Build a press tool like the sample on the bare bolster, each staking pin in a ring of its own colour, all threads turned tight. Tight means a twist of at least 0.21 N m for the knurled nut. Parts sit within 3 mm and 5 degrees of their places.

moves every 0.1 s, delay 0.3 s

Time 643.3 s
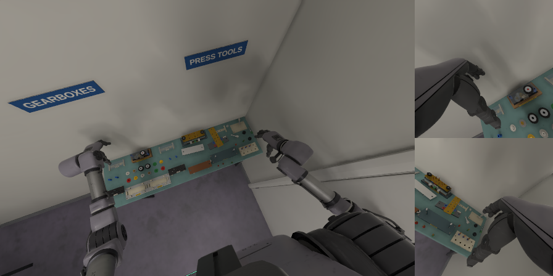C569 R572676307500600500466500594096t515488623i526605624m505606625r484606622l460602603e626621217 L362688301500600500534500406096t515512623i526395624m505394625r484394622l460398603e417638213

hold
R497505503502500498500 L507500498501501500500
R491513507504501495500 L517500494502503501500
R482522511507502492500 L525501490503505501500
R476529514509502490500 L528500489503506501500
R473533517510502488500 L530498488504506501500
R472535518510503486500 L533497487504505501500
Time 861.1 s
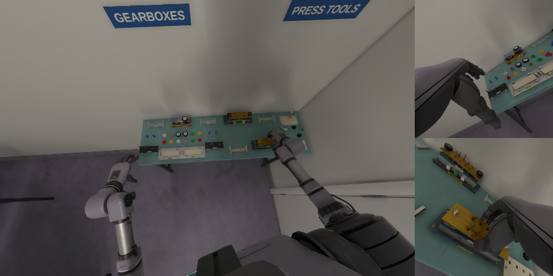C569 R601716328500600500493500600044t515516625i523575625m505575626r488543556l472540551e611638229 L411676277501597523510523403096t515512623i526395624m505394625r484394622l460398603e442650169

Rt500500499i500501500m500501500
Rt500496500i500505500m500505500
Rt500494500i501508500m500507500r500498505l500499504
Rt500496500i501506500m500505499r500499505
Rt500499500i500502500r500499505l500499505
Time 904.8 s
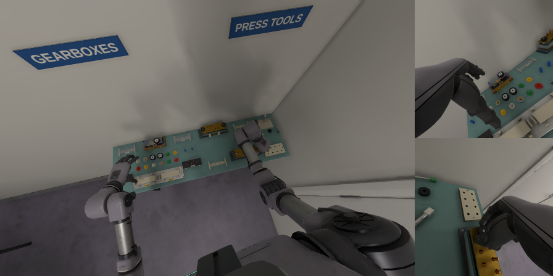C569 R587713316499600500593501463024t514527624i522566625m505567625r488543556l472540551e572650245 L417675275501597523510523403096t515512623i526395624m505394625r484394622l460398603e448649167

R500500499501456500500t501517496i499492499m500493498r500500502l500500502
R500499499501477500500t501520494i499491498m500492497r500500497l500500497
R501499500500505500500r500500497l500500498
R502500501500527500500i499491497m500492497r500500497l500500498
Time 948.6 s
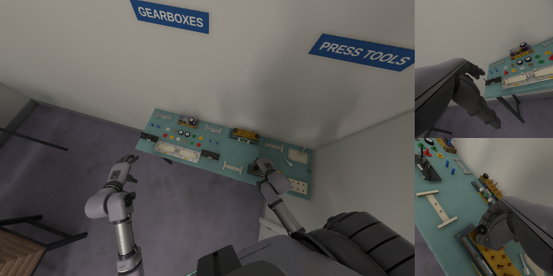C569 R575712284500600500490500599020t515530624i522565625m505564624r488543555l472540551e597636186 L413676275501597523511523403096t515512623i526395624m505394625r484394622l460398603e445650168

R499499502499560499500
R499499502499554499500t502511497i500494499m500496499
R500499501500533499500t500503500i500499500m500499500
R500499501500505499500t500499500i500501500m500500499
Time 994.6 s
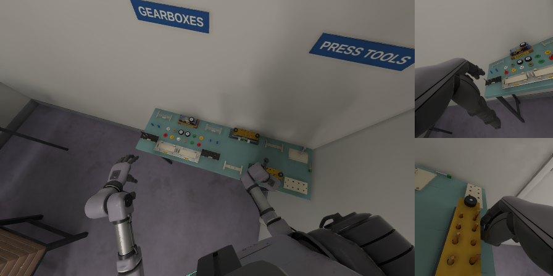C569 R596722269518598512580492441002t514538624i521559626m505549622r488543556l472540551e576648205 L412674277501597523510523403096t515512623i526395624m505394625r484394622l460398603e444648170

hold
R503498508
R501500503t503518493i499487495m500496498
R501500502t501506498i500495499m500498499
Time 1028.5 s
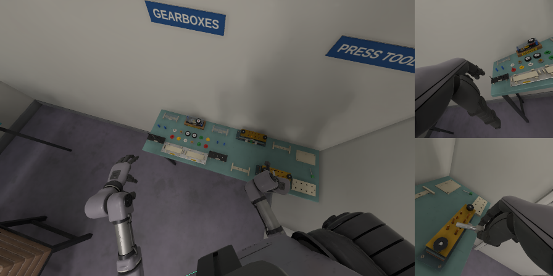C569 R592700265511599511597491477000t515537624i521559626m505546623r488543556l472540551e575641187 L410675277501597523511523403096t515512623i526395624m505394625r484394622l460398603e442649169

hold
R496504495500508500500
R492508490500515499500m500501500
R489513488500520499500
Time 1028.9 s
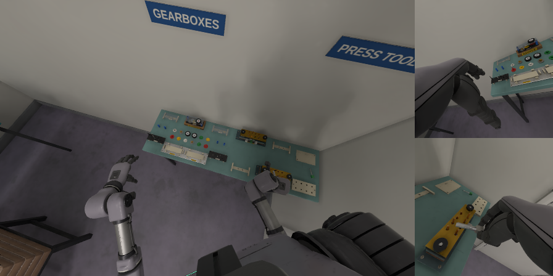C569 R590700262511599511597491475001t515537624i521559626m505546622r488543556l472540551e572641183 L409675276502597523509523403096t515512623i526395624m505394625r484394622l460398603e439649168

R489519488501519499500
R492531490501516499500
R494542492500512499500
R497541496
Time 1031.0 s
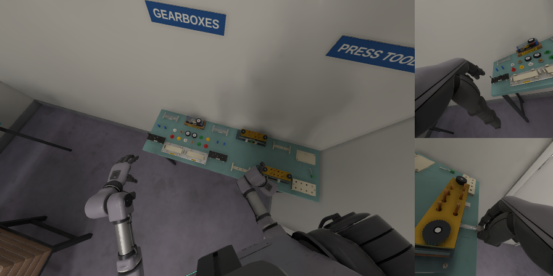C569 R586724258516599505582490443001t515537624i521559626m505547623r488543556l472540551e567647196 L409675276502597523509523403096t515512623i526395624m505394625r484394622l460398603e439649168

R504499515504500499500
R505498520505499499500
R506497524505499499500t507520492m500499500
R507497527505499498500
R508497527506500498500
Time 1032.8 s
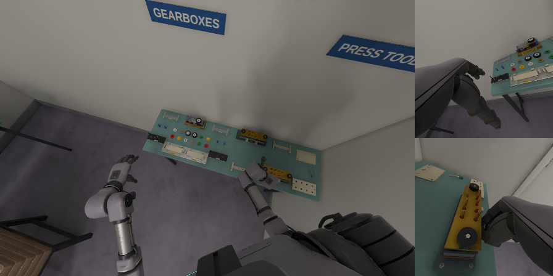C569 R589724268519597514581493442001t514538623i522560626m505548622r488543556l472540551e568649202 L409675276502597523509522403096t515512623i526395624m505394625r484394622l460398603e439649168

Ri500500499
Rt500497500i500502500m500504501
Rt500493500i500505499m500512502r500499503l500499502
Rt501494500i500503499m500516503r500498506l501498505
Rt501497501i500500499m500515503r500498508l501498506
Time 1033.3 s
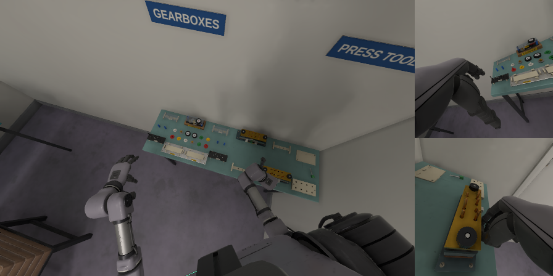C569 R589724268519597515582493442005t514536624i522562626m505549622r488543556l472540551e568649201 L409675276502597523509523403096t515512623i526395624m505394625r484394622l460398603e439649168

R500500499m500508502l500499505
R498498494i500498500m500500501r500500504l500500504
R496494488t501500500m500496500r500500502
R496488487
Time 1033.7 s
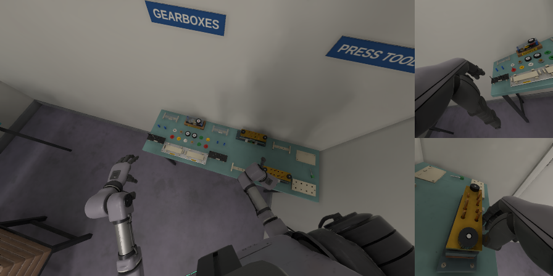C569 R589724268519597515582493443020t514531624i522565625m505565625r489541561l473538555e568649201 L409675276502597523509523403096t515512623i526395624m505394625r484394622l460398603e439649168

R498484490r500500501
R499488497
R500495499
hold
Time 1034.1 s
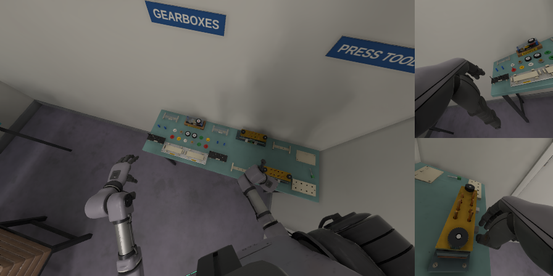C569 R588721264519597516582493442019t515530624i522564625m505564625r489540565l473538559e567648197 L409675276502597523509523403096t515512623i526395624m505394625r484394622l460398603e439649168

hold
R500486500
R501472500
R511462501500499501500
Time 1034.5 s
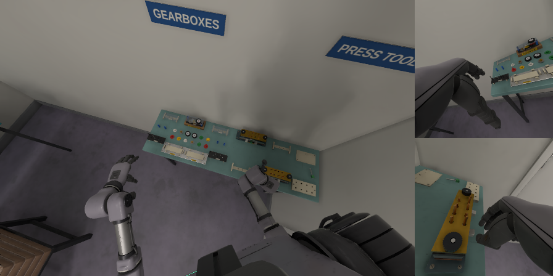C569 R588718264519597516582493443018t515530624i522564625m505563625r489540566l473538559e567647195 L409675276502597523509523403096t515512623i526395624m505394625r484394622l460398603e439649168

R524462501499498501500t500499500i500501500m500501500
R541476503498496502500
R552495505497495503500
R558507506497495503500
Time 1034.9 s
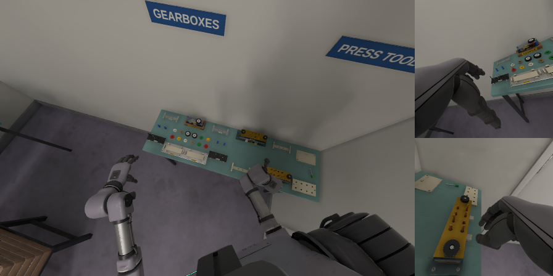C569 R589709264518597516582494443018t515530624i522564625m505563625r489540566l473538559e570646193 L409675276502597523509523403096t515512623i526395624m505394625r484394622l460398603e439649168

R558510505497495503500
R558511505497494503500
R560510505497494503500
R559510505497494503500
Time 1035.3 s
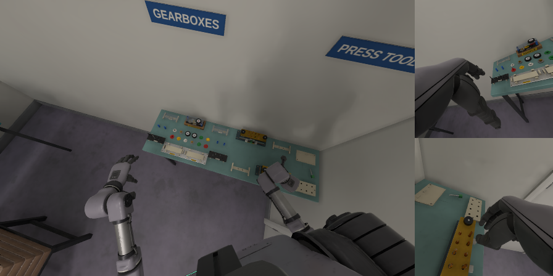C569 R608704265514598514585495448020t515530624i522564625m505564625r489540566l473538559e595639195 L409675276502597523509523403096t515512623i526395624m505394625r484394622l460398603e439649168

R558510505497495503500
R557510505497495503500
R558511505497494503500
R555516505497494503500
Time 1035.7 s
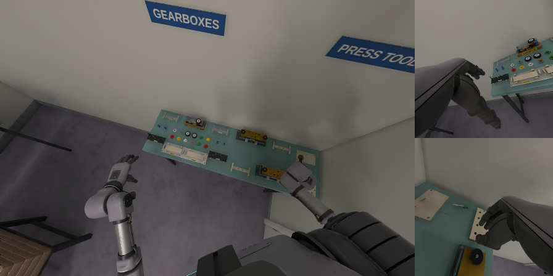C569 R632709267508599510590497456020t515530624i522564625m505564625r489540566l473538559e620624203 L409675276502597523509523403096t515512623i526395624m505394625r484394622l460398603e439649168

R547521504498496502500
R531526503499497501500
R514526501
R502519499499499500500
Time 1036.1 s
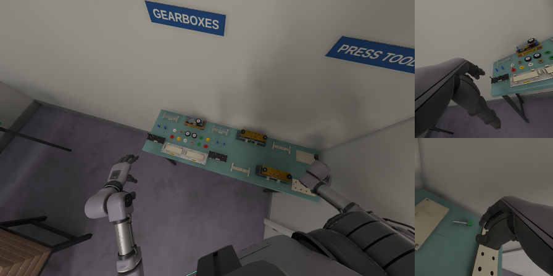C569 R655714269503600507593499463020t515529624i522564625m505564625r489540566l473538559e630614211 L409675276502597523509523403096t515512623i526395624m505394625r484394622l460398603e439649168

hold
hold
R500500500
R499502500
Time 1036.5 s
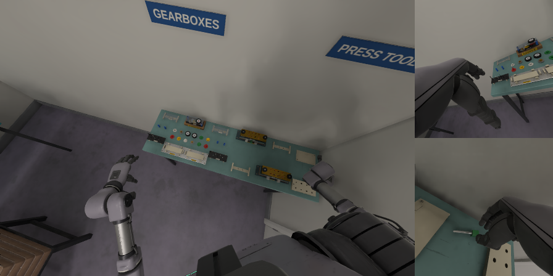C569 R664724269501600505594501465020t515529624i522565625m505564625r489540566l473538559e624622214 L409675276501597523509523403096t515512623i526395624m505394625r484394622l460398603e439649168

R499508500500502500500
R499514500501503500500
R499515500
R499512500500501500500
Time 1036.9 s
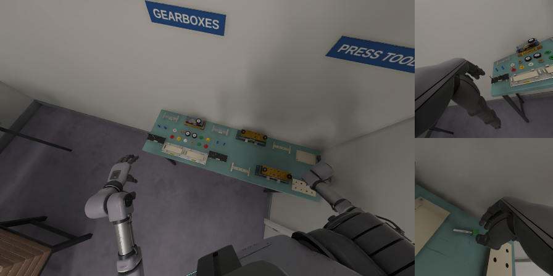C569 R664724269502600505594500466020t515529624i522565625m505564625r489540566l473538559e624623214 L409675276502597523509523403096t515512623i526395624m505394625r484394622l460398603e439649168

R500507500
hold
hold
Rt500502500i500498500m500499501
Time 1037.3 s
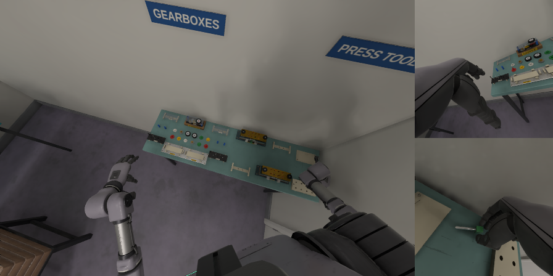C569 R664729269502600505593500463020t515530624i522565625m505564625r489540566l473538559e619628216 L409675276502597523509523403096t515512623i526395624m505394625r484394622l460398603e439649168

Rt500505500i500495500m500496501
hold
Rt500505500i500495500m500495500
Rt500504500i500495500m500495500
Rt500499500i500499500m500495500
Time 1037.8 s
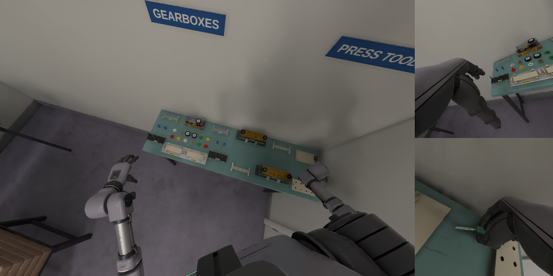C569 R664730269502600505593500463014t515532624i522561625m505562625r489540566l473538559e619629216 L409675276502597523509523403096t515512623i526395624m505394625r484394622l460398603e439649168

Ri500500499m500495500
Rm500495500
Rt501502499i500498499m500500501
Rt501511497i499493498m500499499r500500499l500500499
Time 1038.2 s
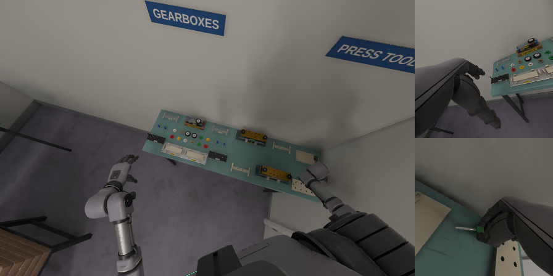C569 R664730269502600505593500463009t514534625i522560626m505556625r489540566l473538559e619629216 L409675276502597523509523403096t515512623i526395624m505394625r484394622l460398603e439649168

Rt502520493i499489497m500494496r500500497l500500497
Rt503525490i499486495m500490494
Rt504522491i499484494m500493496r500500497l500500498
Ri499483494r500500497l500500498
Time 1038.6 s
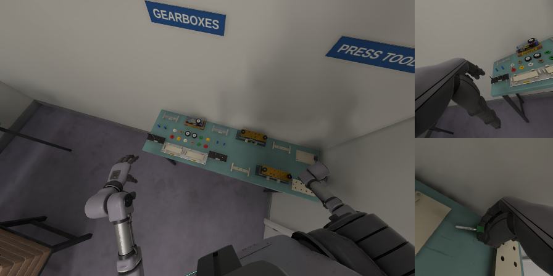C569 R664730269502600505593500463005t514536624i522560625m505552624r489540565l473538559e619629216 L409675276502597523509523403096t515512623i526395624m505394625r484394622l460398603e439649168

Rm500496498l500500498
Rr500500497l500500498
R499501499500500500500l500501498
R499499499r500501497l500501498
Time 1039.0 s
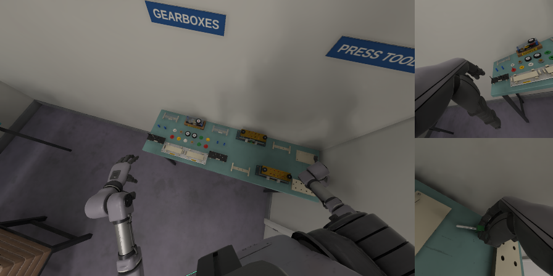C569 R664730269502600505593500463001t514538623i522560626m505549622r489540561l473538555e619629216 L409675276502597523509523403096t515512623i526395624m505394625r484394622l460398603e439649168

R498488499
R494476498500501500500t503518493m500497499r500501498l500501498
R478471495500503499500t503515495i499484494m500499500r500501498
R459475490500504498500t503518494i499483494m500497499l500501499
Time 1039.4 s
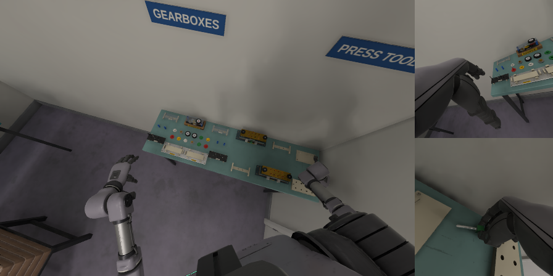C569 R663729269502600505593500463001t514538623i522560626m505549622r488541558l473539553e619629216 L409675276502597523509523403096t515512623i526395624m505394625r484394622l460398603e439649168

R445481487500505498500t504521492i498482493m500496498r500501499
R443484486500506498500t504522491i498481493
R443483486500507497500t504523490i498480492m500495497
R442484486500506497500
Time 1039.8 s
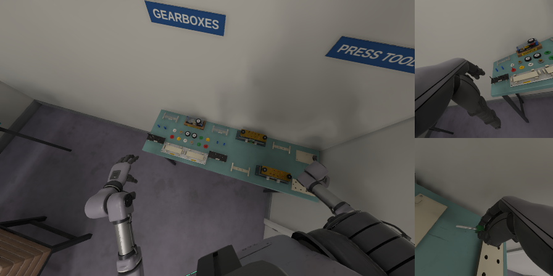C569 R654719271505600505592498460002t514538624i522560626m505549623r488542556l472540551e627621215 L410675277501597523511523403096t515512623i526395624m505394625r484394622l460398603e442649169

R441484486500506498500
R443485487500506498500
R443484487500506497500
R441485487500506497500
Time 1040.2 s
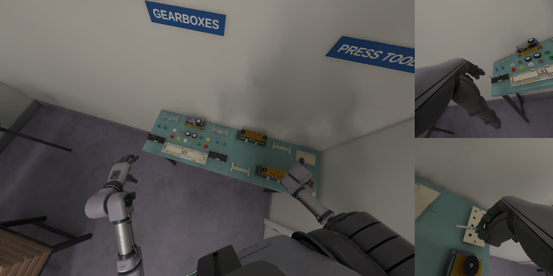C569 R629712261509599505587495451001t514538623i522560626m505549623r488543555l472540551e617626201 L409675276501597523509523403096t515512623i526395624m505394625r484394622l460398603e439649168

R443491487500506497500
R447501488500506498500
R461522491500505498500
R479541495t504522491i498479491m500496498
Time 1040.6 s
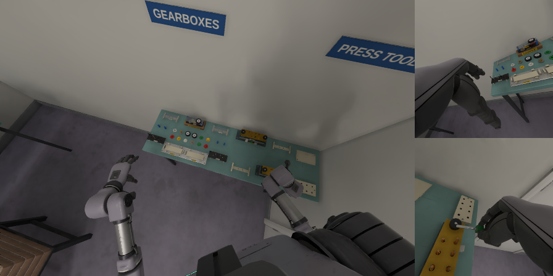C569 R607705256513599505583491444001t514538623i522560626m505549623r488543555l472540551e597637192 L409675276501597523509523403096t515512623i526395624m505394625r484394622l460398603e439649168

R492545499
R498537500
R499520500
R500507500
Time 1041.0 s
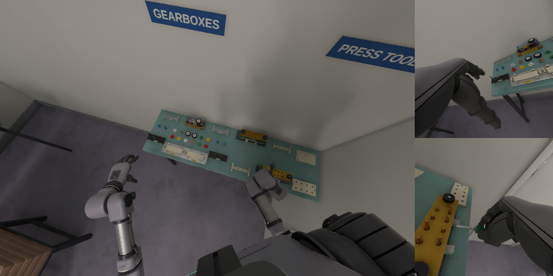C569 R593716253516599504579489440001t514538624i522560626m505549623r488543555l472540551e575644190 L409675276501597523509523403096t515512623i526395624m505394625r484394622l460398603e439649168

Rt504519493i498481493m500498500
Rt504515495i499483494m500500501
hold
hold
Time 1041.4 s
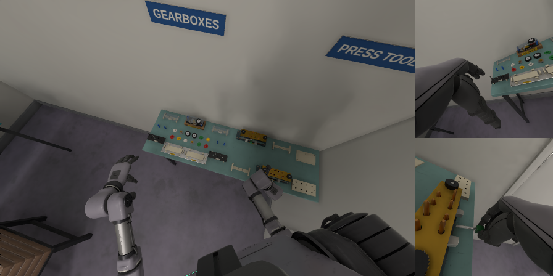C569 R593723253516599504579489440001t514538624i522560626m505548623r488543555l472540551e573646193 L409675276502597523509523403096t515512623i526395624m505394625r484394622l460398603e439649168

R501500503500501500500
R502501506499501500500
R502501507t503517493i499482493m500499499
R501500506
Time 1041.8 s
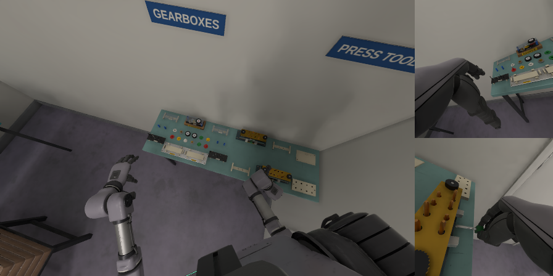C569 R593723253516599504579490440002t515537624i522560626m505549624r488543555l472540551e573646193 L409675276502597523509523403096t515512623i526395624m505394625r484394622l460398603e439649168

R501500505t503518493
R502500505
R502500504
Rt504518493i498481492
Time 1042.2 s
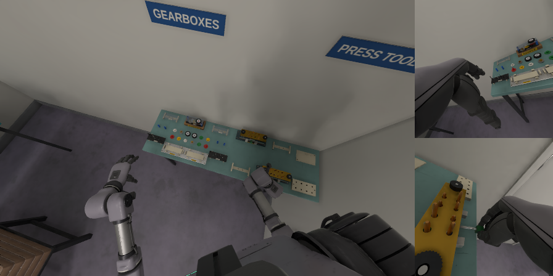C569 R594724255516599503579489439002t514538624i522560626m505548623r488543555l472540551e574646196 L409675276502597523509523403096t515512623i526395624m505394625r484394622l460398603e439649168

hold
hold
R501499504
R502499508t504519493
R502500510t504520493i498480492
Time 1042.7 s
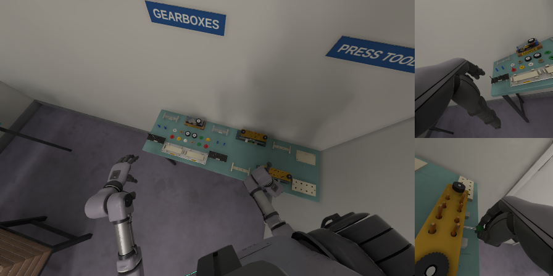C569 R594724256516599503579489439002t514537624i522559626m505548623r488543555l472540551e574647197 L409675276502597523509523403096t515512623i526395624m505394625r484394622l460398603e439649168

R502500509t503515495i499485495
R501500505t501505498i500495498
Rt500499500i500500499m500501500
Ri500501500
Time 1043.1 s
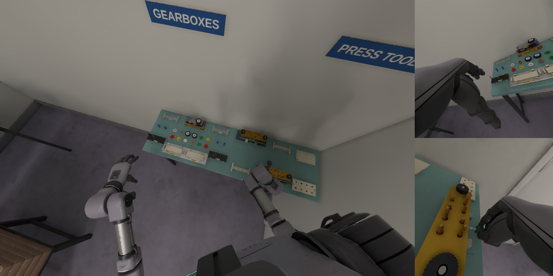C569 R595723259516599503579489439002t515537624i522559626m505548623r488543555l472540551e575647199 L409675276502597523509523403096t515512623i526395624m505394625r484394622l460398603e439649168

Rt500499500m500502500
hold
Rt500497499i500502499m500504500
Rt500494500i501505499m500510501r500499503l500499502
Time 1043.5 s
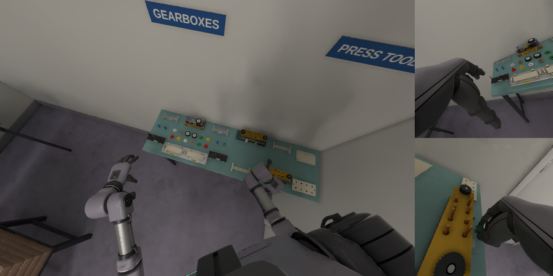C569 R595723260516599503579489439005t514536624i522562626m505549623r488543555l472540551e575648200 L409675276502597523509523403096t515512623i526395624m505394625r484394622l460398603e439649168

Ri500504499m500511501r500499505l500499504
Rt501497501i500501500m500508502r500499505l500499504
R500500499t501500500i500498500m500504501r500499506l500499505
R498500493m500502501r500499505l500499504
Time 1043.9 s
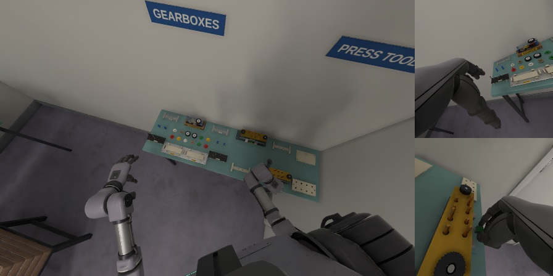C569 R595723260516599503579489439012t514533624i522564626m505554623r488542556l472540552e575648200 L409675276502597523509523403096t515512623i526395624m505394625r484394622l460398603e439649168

R495501486500499500500r500499504l500499503
R491502487500494500500
R489502494500489500500l500500501
R491502503500488500500
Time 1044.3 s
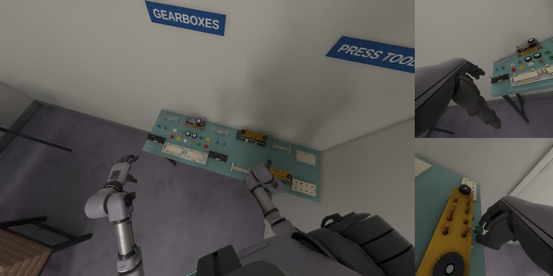C569 R595723260516599503579489439018t515530624i522564626m505563625r489541564l473538558e575647200 L409675276502597523509523403096t515512623i526395624m505394625r484394622l460398603e439649168

R495502509500490500500
R500501513500494500500
R503500513
R504500511
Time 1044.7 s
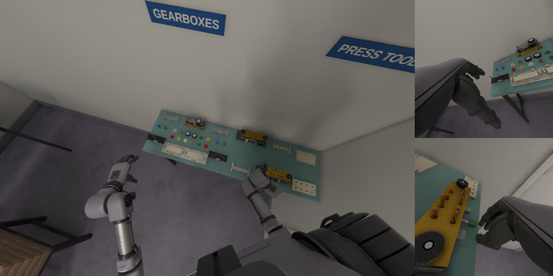C569 R591724257515599505585489449018t515530624i522564625m505563625r489540566l473538559e571646194 L409675276502597523509523403096t515512623i526395624m505394625r484394622l460398603e439649168

R503500509
hold
hold
R500500500
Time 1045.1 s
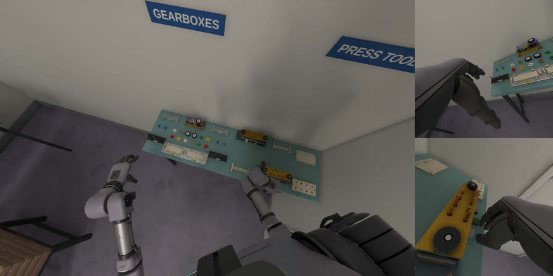C569 R592724262515599505588489454018t515531624i522564625m505563625r489540566l473538559e571647197 L409675276502597523509523403096t515512623i526395624m505394625r484394622l460398603e439649168

hold
R500499500
R499496496
R498492493
R498487494
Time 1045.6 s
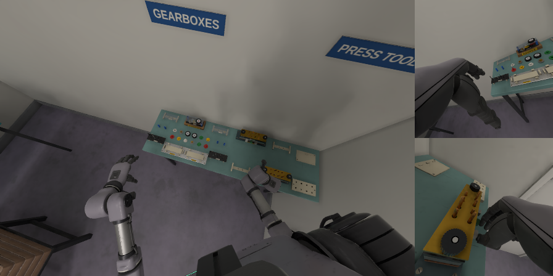C569 R592724263515599505588489453018t515531624i522564625m505563625r489540566l473538559e571648198 L409675276502597523509523403096t515512623i526395624m505394625r484394622l460398603e439649168

R499485497
R500488500
hold
hold
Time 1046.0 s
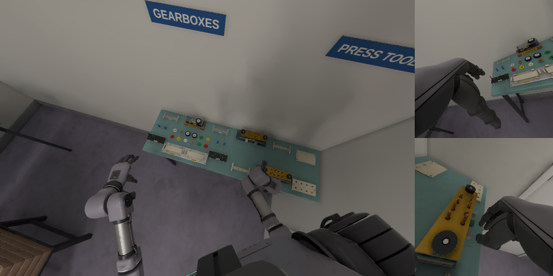C569 R592720261515599505588489453018t515531624i522564625m505563625r489540566l473538559e571647196 L409675276502597523509523403096t515512623i526395624m505394625r484394622l460398603e439649168

hold
R503500505503499507500
R505500510505498514500
R507500512506497517500
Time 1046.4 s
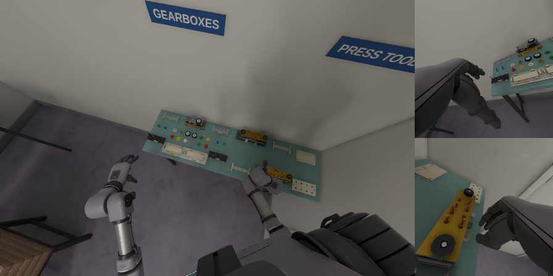C569 R592718261515599505588489453018t515531624i522564625m505563625r489540566l473538559e571646195 L409675276502597523509523403096t515512623i526395624m505394625r484394622l460398603e439649168

R505502511505497515500
R503504507503498510500
R502505503
hold
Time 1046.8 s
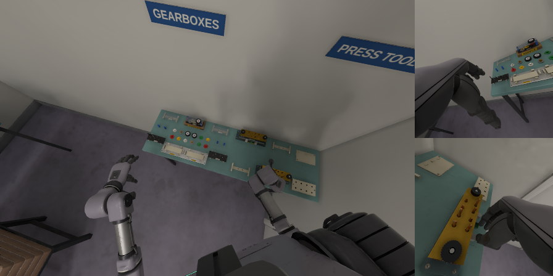C569 R593719265497599512589508456018t515530624i522564625m505563625r489540566l473538559e580644194 L409675276502597523509523403096t515512623i526395624m505394625r484394622l460398603e439649168

R499502499
hold
hold
hold
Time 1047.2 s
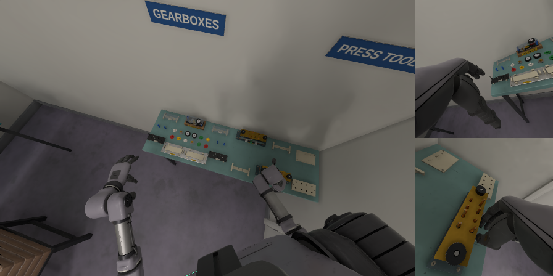C569 R593720266491599514589514457017t515530624i522562625m505563625r489540566l473538559e585643194 L409675276502597523509523403096t515512623i526395624m505394625r484394622l460398603e439649168

R501501499i500502501
Ri500503501
R501501499
hold
Ri500505501
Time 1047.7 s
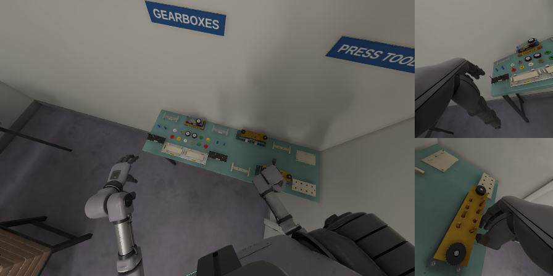C569 R593720266491599514589514457017t515531624i522561625m505563625r489540566l473538559e585643194 L409675276502597523509523403096t515512623i526395624m505394625r484394622l460398603e439649168

hold
hold
Ri500505501
hold
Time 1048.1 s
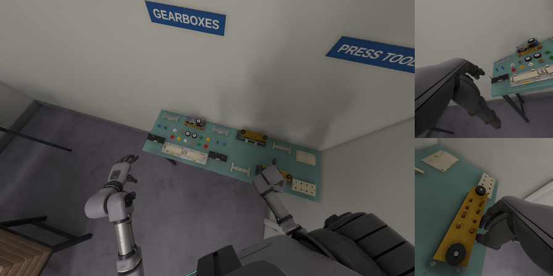C569 R593720266491599514589514457017t515531624i522562625m505563625r489540566l473538559e586643194 L409675276502597523509523403096t515512623i526395624m505394625r484394622l460398603e439649168

R500498497i500506501
R500495495
R498493490
R497494489i500498500
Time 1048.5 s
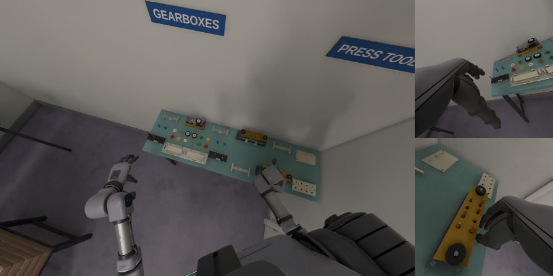C569 R593720266491599514589514457017t515531624i522563625m505563625r489540566l473538559e586643194 L409675276502597523509523403096t515512623i526395624m505394625r484394622l460398603e439649168

R497497491i500496499
hold
hold
hold
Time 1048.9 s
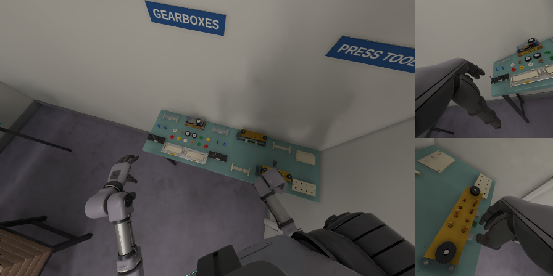C569 R593717262491599514589514457019t515531624i522566626m505563625r489540566l473538559e585641190 L409675276502597523509523403096t515512623i526395624m505394625r484394622l460398603e439649168

R502502508
R504505514501500500500
R504506513
R502506505
